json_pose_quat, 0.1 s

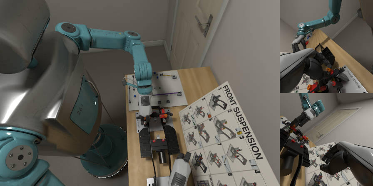R 529 -206 146, 35 44 -82, 29 78 55, 12, tips 15 33 124, 21 60 125, 4 60 125. L 385 -15 114, 1 -3 -100, -14 99 -3, 0, tips 7 -37 124, 24 -54 125, 7 -45 69. Base. Camera 405 -289 732, -6 55 -83, 100 3 -6
{"right": {"position": [0.529, -0.206, 0.146], "rotation": [0.134, 0.195, 0.935, 0.265], "gripper": 0.012, "thumb": [0.015, 0.033, 0.124], "index": [0.021, 0.060, 0.125], "middle": [0.004, 0.060, 0.125]}, "left": {"position": [0.385, -0.015, 0.114], "rotation": [0.005, -0.072, 0.997, -0.015], "gripper": 0.000, "thumb": [0.007, -0.037, 0.124], "index": [0.024, -0.054, 0.125], "middle": [0.007, -0.045, 0.069]}, "base": [0.000, 0.000, 0.000]}

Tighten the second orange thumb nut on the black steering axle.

{"right": {"index": [0.022, 0.060, 0.125]}, "left": {"position": [0.385, -0.016, 0.114], "thumb": [0.003, -0.036, 0.124], "index": [0.028, -0.056, 0.125]}}
